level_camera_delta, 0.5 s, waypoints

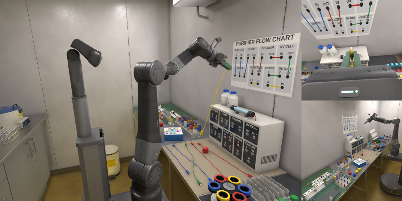R 438 69 1021, 82 53 22, 26 0 -96, 11. Base. Camera 683, -1 23 97, 100 4 0

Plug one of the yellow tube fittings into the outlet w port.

R501501499500500500489 B500500500
